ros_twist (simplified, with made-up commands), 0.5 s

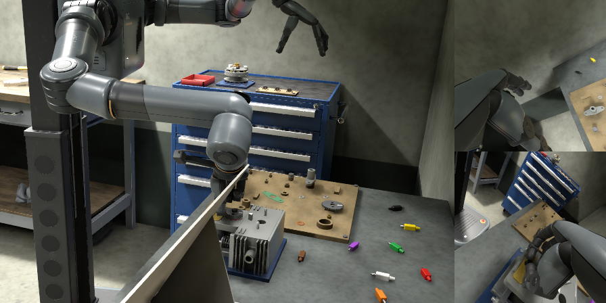R 446 -484 79, -2 5 -100, 5 100 5, 0, tips 17 35 108, 25 56 109, 6 44 75, -13 40 66. L 608 -11 362, 0 0 -100, -100 0 0, 96, tips 17 13 122, 29 -106 123, 6 -107 125, -18 -107 121. Base. Camera 523 -1417 522, -7 95 -32, 99 9 4

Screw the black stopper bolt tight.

right_twist: {linear: {x: 0.000, y: -0.005, z: -0.001}, angular: {x: 0.00, y: 0.00, z: -1.70}}
right_gripper: {position: 0.000}
right_thumb: {thumb_x: 0.001, thumb_y: 0.009, thumb_z: -0.003}
right_index: {index_x: -0.001, index_y: -0.008, index_z: -0.003}
right_middle: {middle_x: 0.000, middle_y: 0.000, middle_z: -0.010}
right_ring: {ring_x: 0.000, ring_y: 0.000, ring_z: -0.010}
left_twist: {linear: {x: 0.000, y: 0.000, z: 0.000}, angular: {x: 0.00, y: 0.00, z: 0.00}}
left_gripper: {position: 0.096}
left_thumb: {thumb_x: 0.000, thumb_y: 0.000, thumb_z: 0.000}
left_index: {index_x: 0.000, index_y: 0.000, index_z: 0.000}
left_middle: {middle_x: 0.000, middle_y: 0.000, middle_z: 0.000}
left_ring: {ring_x: 0.000, ring_y: 0.000, ring_z: 0.000}
cmd_vel: {linear: {x: 0.000, y: 0.000}, angular: {z: 0.000}}
